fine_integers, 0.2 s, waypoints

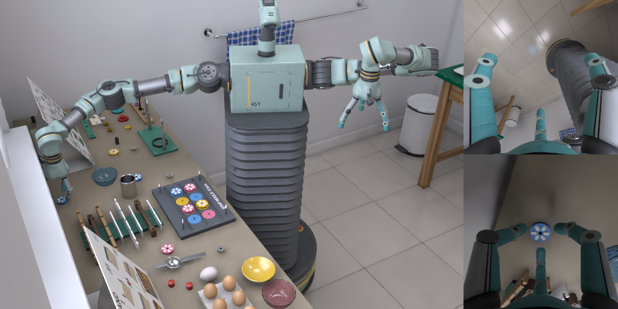R 298 -776 34, 2 -3 -100, -43 90 -4, 51, tips 0 -34 146, 29 17 146, -29 17 146. L 359 288 354, 0 0 -100, 34 -94 0, 142, tips 0 82 147, 71 -41 147, -71 -41 147. Base. Camera 1778 -188 1200, -83 3 -56, 4 100 -1
29795,-77631,3370,-6848,30549,-550,5092,0,-3366,14630,2887,1660,14619,-2879,1697,14607,35865,28761,35415,-30921,-5417,41,14210,0,8201,14657,7110,-4104,14653,-7109,-4105,14653,0,0,0

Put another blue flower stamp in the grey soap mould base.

29974,-77530,3203,-6845,30548,-543,5111,0,-3299,14625,2898,1662,14613,-2884,1712,14601,35855,28779,35415,-30927,-5418,43,14210,0,8202,14656,7110,-4104,14652,-7109,-4105,14653,-5,0,1
